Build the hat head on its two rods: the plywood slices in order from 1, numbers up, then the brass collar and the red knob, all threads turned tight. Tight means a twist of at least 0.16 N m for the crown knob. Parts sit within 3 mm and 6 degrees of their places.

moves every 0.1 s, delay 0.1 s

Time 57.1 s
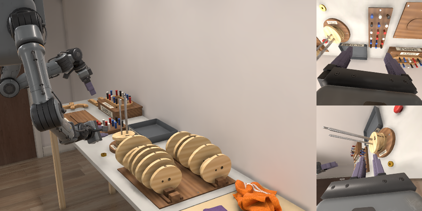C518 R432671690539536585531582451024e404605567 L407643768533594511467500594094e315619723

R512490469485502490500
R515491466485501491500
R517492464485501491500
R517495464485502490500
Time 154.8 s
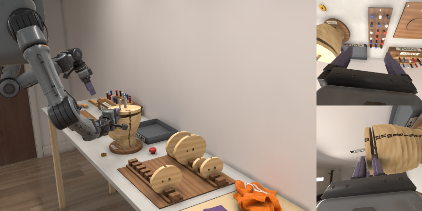C518 R448654710529499596500600501025e415610582 L407643768532594511467500594094e315619724

hold
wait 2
R499500495
R497500490
R494500483e500493487
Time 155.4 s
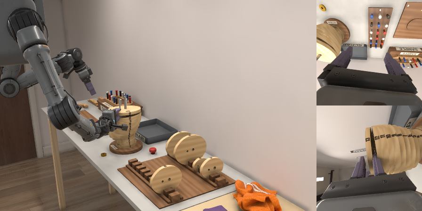C518 R447654709529499596500600501025e414610581 L407643768532594511467500594094e315619723

R493500479
R496500477498500499500
R500501478495500498500
R508501480492500495500
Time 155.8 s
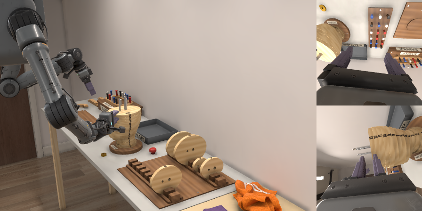C518 R445654700529501596501600498024e414606575 L407643768532594511467500594094e315619723

R515502482489500494500
R520504482486500493500
R522504480484499492500
R523504479483499492500
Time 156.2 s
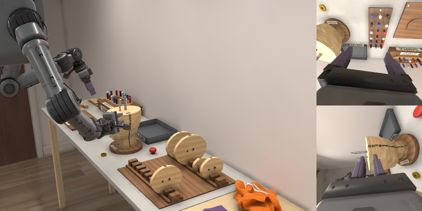C518 R453655692530515594511597481024e418599567 L407643768532594511467500594094e315619723

R524505480483500492500
R525505481484500492500
R526506481484500492500
R527506482484500492500
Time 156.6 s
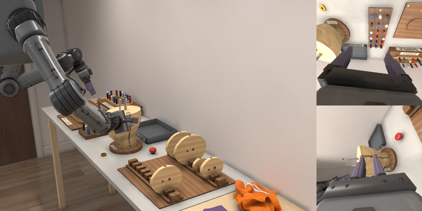C518 R464657683533534588524587458024e424591562 L407643768532594511467500594094e315619723

R528506482484500492500
R529506482484500492500
R530507482484500492500
R530507483484500492500
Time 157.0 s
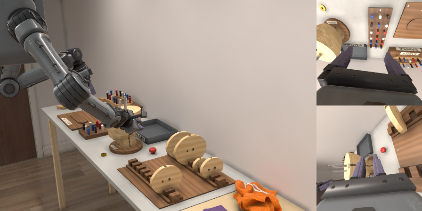C518 R476660675538549578534571438024e428585561 L407643768532594511467500594094e315619723

R530507484483500492500
R530508483483500492500
R530507483484500492500
R529507483484500492500
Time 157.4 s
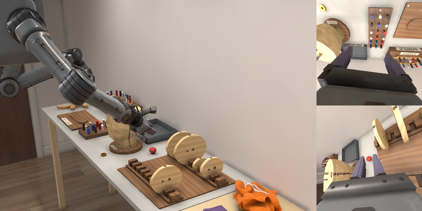C518 R490663668546561564543549424024e433582562 L407643768532594511467500594094e315619723

R529507483484500492500e512495509
R530507483484500492500
R530507483484500492500
R526507484485500493500
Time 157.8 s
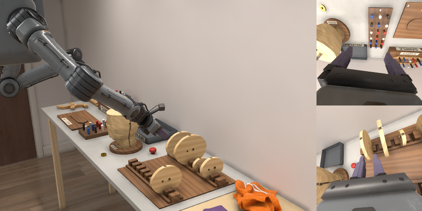C518 R504666661554568549547523415024e437580566 L407643768532594511467500594094e315619723

R524505486486500493500
R518504490489500495500
R512503494493500497500
R506502495496500498500
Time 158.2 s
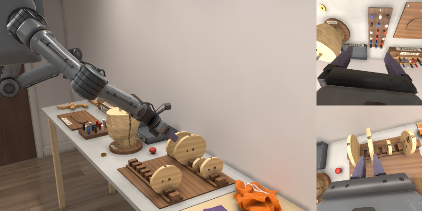C518 R513668656561571537549503413024e441581570 L407643768532594511467500594094e315619723

R503501497
hold
hold
hold
hold
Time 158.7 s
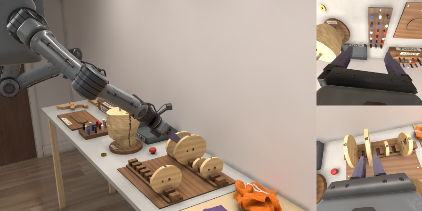C518 R514669655562571535549500413024e441581571 L407643768532594511467500594094e315619723

R504504502
R508509505500501500500
R511512507
R512514507
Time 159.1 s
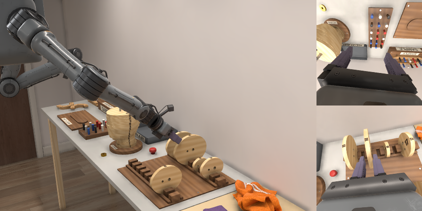C518 R517671657562571534548500412024e442582573 L407643768532594511467500594094e315619723

R511512505
R508509504
R504504502
R501501500
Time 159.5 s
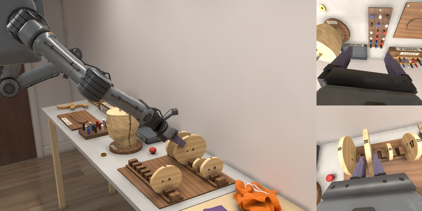C518 R521676659562571534548500412024e443585580 L407643768532594511467500594094e315619723

hold
R500500500500500499476
R500500500
hold
hold
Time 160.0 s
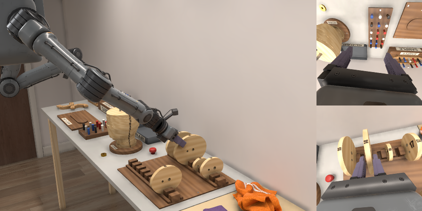C518 R521676659563570534548500412024e443586580 L407643768532594511467500594094e315619723

hold
hold
R500495500
R500486500
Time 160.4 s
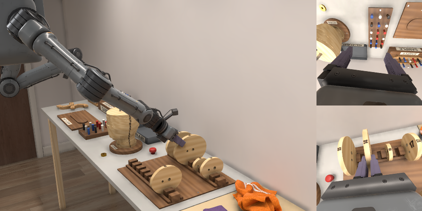C518 R521676659562570534548500412014e443586580 L407643768532594511467500594094e315619723

R501473500501500501500
R500463501502500501500
R498458503506500503500
R495456506511500505500
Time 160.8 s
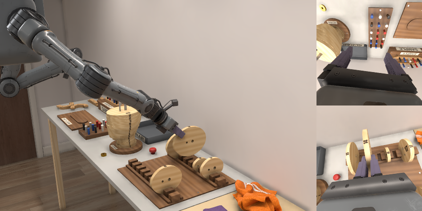C518 R520664659561571536548503412013e444581575 L407643768533594511467500594094e315619723

R493454507514500507500
R492452508516500508500
R491451509517500508500
R489453510517500508500
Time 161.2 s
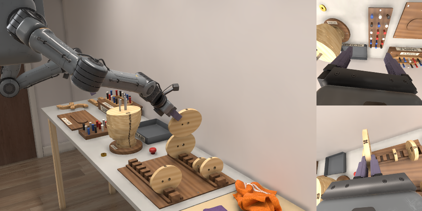C518 R517643662553568550546527415013e443573566 L407643768532594511467500594094e315619723

R487458512517500508500
R484463514517500508500
R480470516516500508500
R477475519516500508500
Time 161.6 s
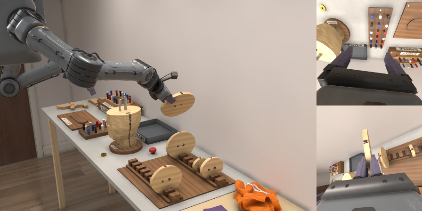C518 R510626667544560566541552425013e440568560 L407643768532594511467500594094e315619723

R473481522517499508500e494499493
R470487523517500508500
R466492526517500508500
R462497529517500508500
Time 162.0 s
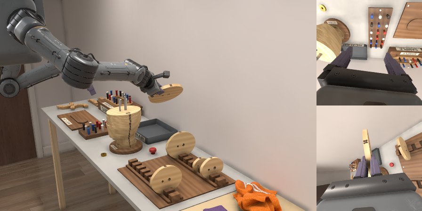C518 R498618677537548579532574440013e437567557 L407643768532594511467500594094e315619724

R460502530517500508500
R459504530516500509500
R459505530516500508500
R459504531517499508500
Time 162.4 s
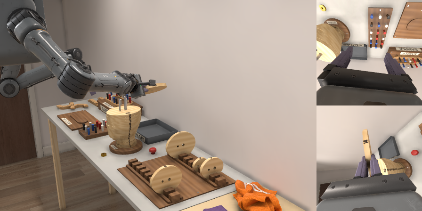C518 R479619689531532589521589460013e433576558 L407643768532594511467500594094e315619724

R459506531517499508500
R459507530516500508500
R461510529515500508500
R465513526514500507500e485530521
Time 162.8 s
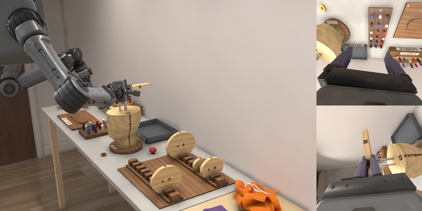C518 R461622702528514595508598483013e428589564 L407643768532594511467500594094e315619724

R471513521512500505500
R480511514508500503500
R488507508504500502500
R494503504502500501500
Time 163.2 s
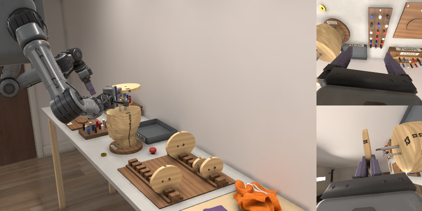C518 R449628710527502596501600498013e421600572 L407643768532594511467500594094e315619723

R497502502502500501500
R499501501
hold
hold
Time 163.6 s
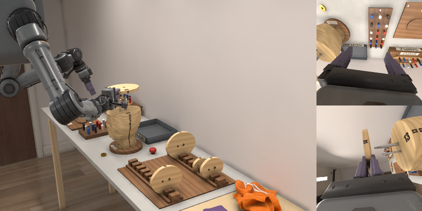C518 R448629711528500596499600500013e420602573 L407643768532594511467500594094e315619723

hold
R500506501
R499512501501501499500
R499516501
R499516501
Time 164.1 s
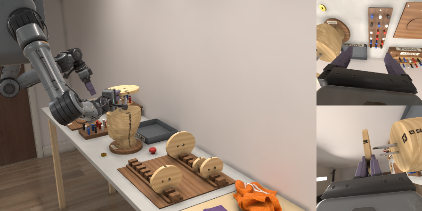C518 R448631711528500596500600500013e419603574 L407643768532594511467500594094e315619723

R501516500
R500517500
R500520500
R500525500
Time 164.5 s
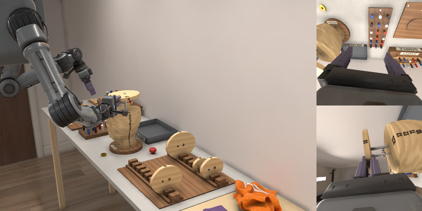C518 R448638711528499596500600501014e417606576 L407643768532594511467500594094e315619723

R500525501
R500521501499500500511
R500514501
R500506501
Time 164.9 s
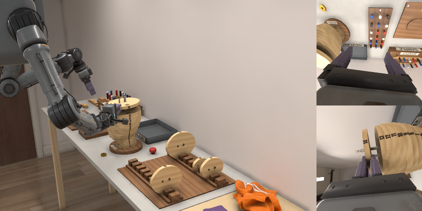C518 R448649711528500596500600500013e415609580 L407643768532594511467500594094e315619723

hold
hold
R501500499
hold
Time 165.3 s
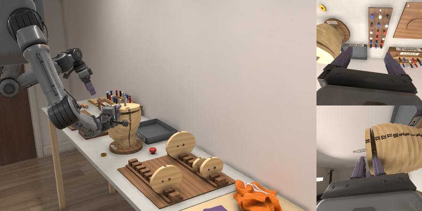C518 R448650711528500596500600499025e415609581 L407643768532594511467500594094e315619723

hold
R500500500
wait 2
R498500495
R496500490
R494500483
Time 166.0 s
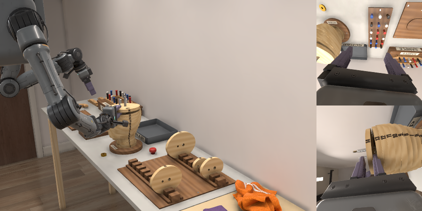C518 R448650710528501596500600499025e415609580 L407643768532594511467500594094e315619723

R494499479
R497500477499500499500
R501501478496500497500
R509502481492500496500
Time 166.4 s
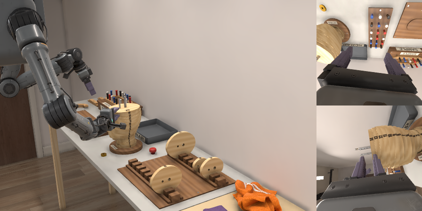C518 R446650700528502596501600498025e413606573 L407643768532594511467500594094e315619723

R517503484488500494500
R523504484486500492500
R524506484485500492500
R523507485484500492500e517482491
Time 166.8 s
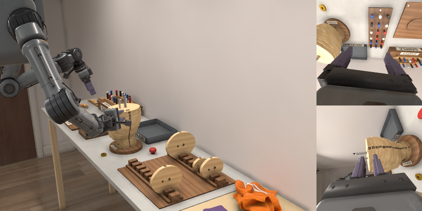C518 R454652693529516594512597480025e418599567 L407643768533594511467500594094e315619723

R523507486484500492500
R524508487484500492500
R523509489484499492500
R523510490483500492500
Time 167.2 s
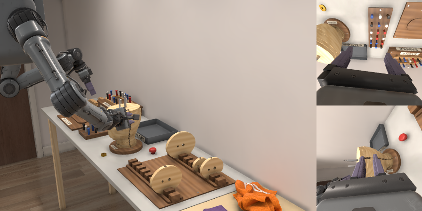C518 R465655688533534588524587458025e424592564 L407643768532594511467500594094e315619723

R523510491483500492500
R522511492484500492500
R522511492484500492500
R522511492484500492500
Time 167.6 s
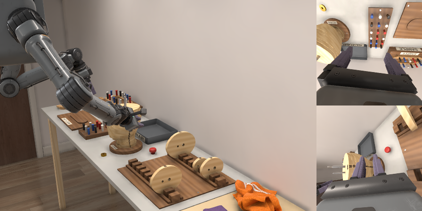C518 R475660684538549578535571438025e429589565 L407643768532594511467500594094e315619723

R523511492484500492500
R523510492484500492500
R523509492484500492500
R524509491484500492500
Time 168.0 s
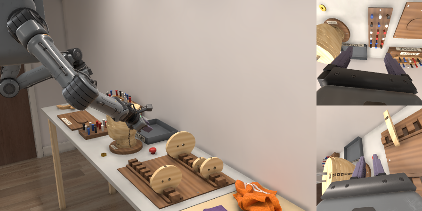C518 R485664681545561565543549424025e433588569 L407643768532594511467500594094e315619723

R525509490484500492500
R524509490483500492500
R524508490484501492500
R523507492485500493500
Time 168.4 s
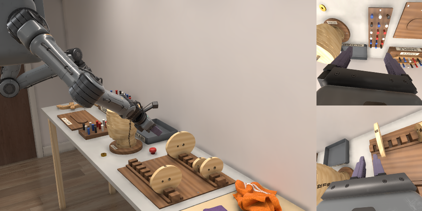C518 R496668677554568549548523415025e438588574 L407643768532594511467500594094e315619723

R521507492487500494500
R516504494490500495500
R510503495493500496500
R506501497
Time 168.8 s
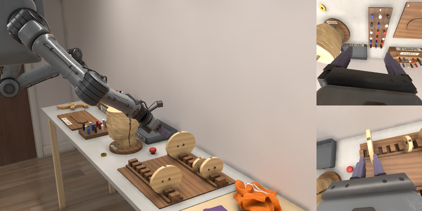C518 R504671674560571537549504413025e441588580 L407643768532594511467500594094e315619723

R503501498498501499500
hold
R500500501500500500500
R500500500
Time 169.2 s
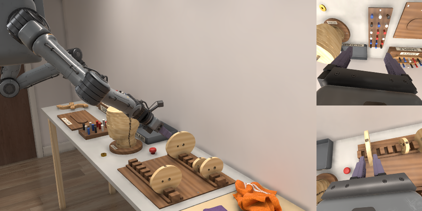C518 R505671673562571535549500413025e442589581 L407643768532594511467500594094e315619723

hold
R500501500
R503505502
R507509504
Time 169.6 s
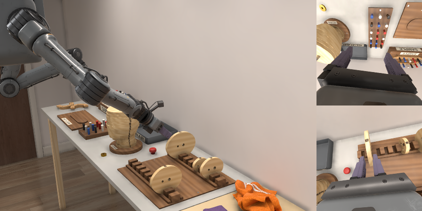C518 R506671673562571535549501413025e442589581 L407643768532594511467500594094e315619723

R511512506
R513514506
R511512505499500500500
R507509504
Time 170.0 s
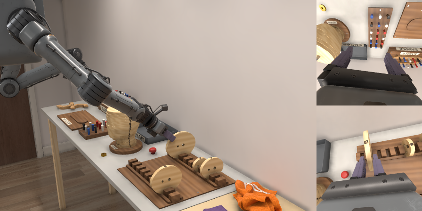C518 R511677676562571535549500413025e442591586 L407643768532594511467500594094e315619723

R504505503
hold
hold
R500499499500500500476
hold
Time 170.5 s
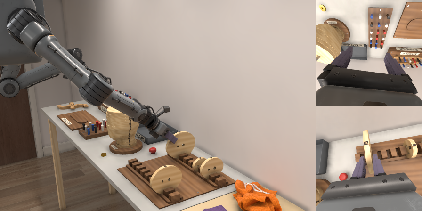C518 R512679677562571534549500413025e443592590 L407643768532594511467500594094e315619723

R500500500
hold
hold
hold
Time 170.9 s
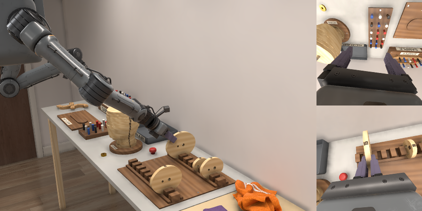C518 R512679677562571534549500413014e443592590 L407643768532594511467500594094e315619723

R500499500
R500490500
R500479500
R500468501502500500500
R497460503505500501500
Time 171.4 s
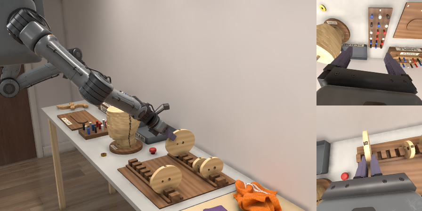C518 R512674677561571534549500413013e443590587 L407643768532594511467500594094e315619723

R491455506509500504500
R486452509513500507500
R484451511516500508500
R483451512517500508500
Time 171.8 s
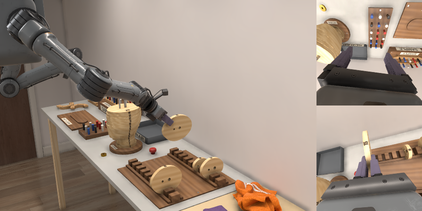C518 R508655679557570543548514414013e444584578 L407643768532594511467500594094e315619723

R483453512517500509500e498485483
R483456512516500509500e498486485
R482461512516500508500e496491486
R480467513517500508500e494495488
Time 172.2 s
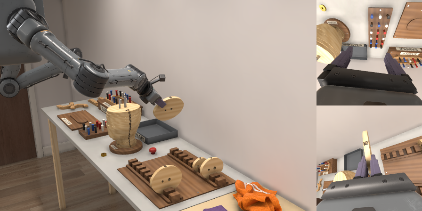C518 R500635684548565559544541420013e443578571 L407643768533594511467500594094e315619723

R479473514517500508500
R479477514517500508500
R478485514516500508500
R477489514516500508500
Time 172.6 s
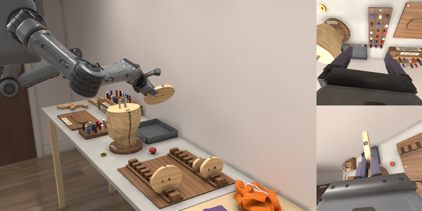C518 R491623689540554574537564433013e440577566 L407643768532594511467500594094e315619723

R476494515517500508500
R475499515517500508500
R474502515516500508500
R475502515516500508500
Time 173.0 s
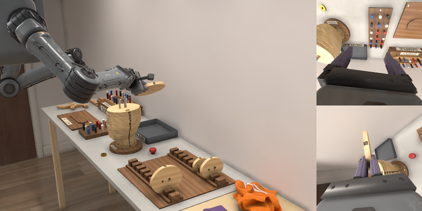C518 R480620696533539586527583451013e435582564 L407643768532594511467500594094e315619723

R475502515516500508500
R474504514516500508500
R472506516517500508500
R469508517517500508500
